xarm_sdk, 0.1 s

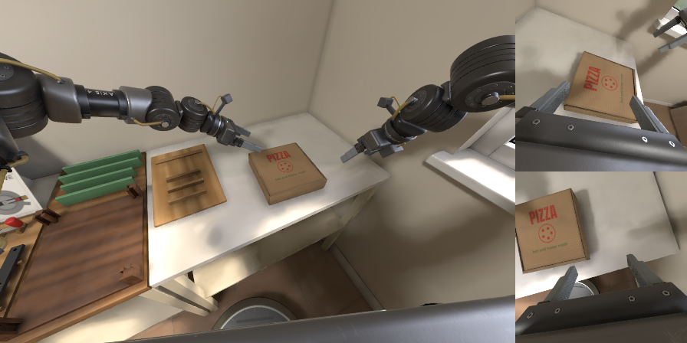R 502 -353 174, 40 11 -91, 25 -97 -1, 90. L 615 -31 166, 13 -81 -57, -96 -25 14, 110. Base. Head -5 47. Camera 129 -7 524, 68 -6 -73, -9 -100 0
right.set_servo_cartesian([502.1, -352.6, 174.2, -179.6, -24.7, 14.5])
right.set_gripper_position(695)
left.set_servo_cartesian([615.3, -30.8, 165.7, 165.9, -54.2, -63.6])
left.set_gripper_position(847)
base.move(0.0, 0.0, 0.0)
head.move(-5.1, 46.6)

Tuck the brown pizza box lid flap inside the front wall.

right.set_servo_cartesian([503.0, -353.5, 174.7, -179.8, -24.7, 14.4])
left.set_servo_cartesian([606.0, -14.0, 178.6, 165.5, -54.0, -63.5])
head.move(-5.2, 46.6)
